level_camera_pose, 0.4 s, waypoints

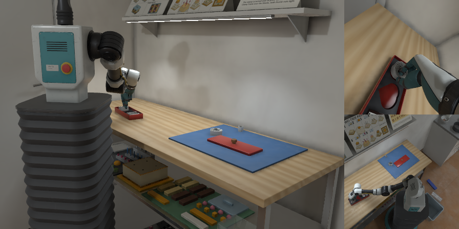R -291 456 1992, 1 100 -8, -50 8 86, 0, tips 16 37 125, 17 54 125, 7 45 63, -10 43 56, -22 42 51. Base. Camera 500, 0 25 97, 100 -1 0
R427614748501600492450508586000t500500500i500500500m500500500r500500500l500500500 B500500500

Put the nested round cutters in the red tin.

R428617747495600504450494587000t502514496i501491496
